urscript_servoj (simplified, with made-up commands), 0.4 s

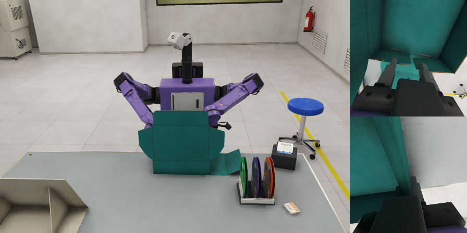R joints 132 22 36 94 -9 -88 61, 466 -159 837, -31 0 -95, 1 -100 -1, 15. L joints 128 27 53 92 -28 -90 -14, 516 122 889, -3 -1 -100, -100 0 3, 55. Torso joints 605. Base. Camera 1929 35 1744, -90 -6 -42, -5 100 -3
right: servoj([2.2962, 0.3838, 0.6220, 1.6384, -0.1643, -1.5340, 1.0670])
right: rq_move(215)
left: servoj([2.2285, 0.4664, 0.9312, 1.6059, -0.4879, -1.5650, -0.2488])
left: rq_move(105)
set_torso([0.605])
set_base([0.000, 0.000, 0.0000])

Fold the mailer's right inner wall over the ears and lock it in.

right: servoj([2.2627, 0.3765, 0.6154, 1.6318, -0.1754, -1.5240, 1.0490])
right: rq_move(227)
left: servoj([2.2115, 0.4599, 0.9266, 1.5949, -0.4885, -1.5620, -0.2538])
left: rq_move(104)
set_torso([0.604])
set_base([0.000, 0.000, -0.0002])
